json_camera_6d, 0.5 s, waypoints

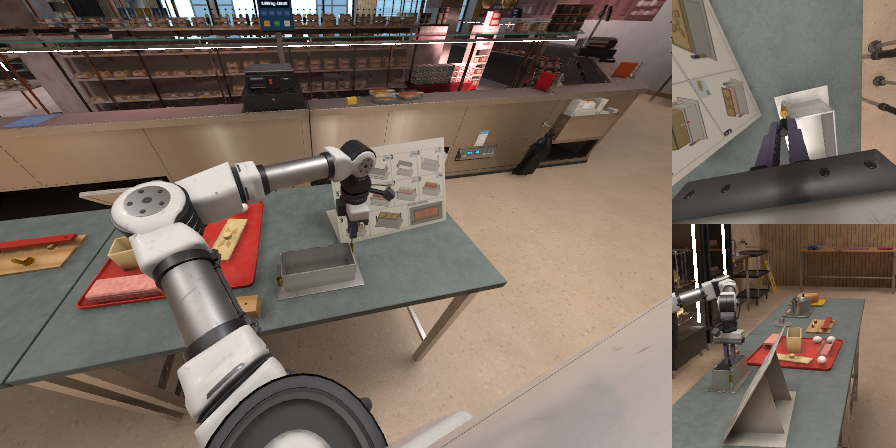R 46 22 636, 1 72 69, 19 68 -71, 12. Base. Camera 1439, 0 -73 -69
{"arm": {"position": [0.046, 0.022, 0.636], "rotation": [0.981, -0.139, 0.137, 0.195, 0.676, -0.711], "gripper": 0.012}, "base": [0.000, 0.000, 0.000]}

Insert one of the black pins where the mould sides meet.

{"arm": {"position": [0.046, 0.042, 0.655], "rotation": [0.980, -0.144, 0.141, 0.201, 0.675, -0.710], "gripper": 0.008}, "base": [0.000, 0.000, 0.000]}
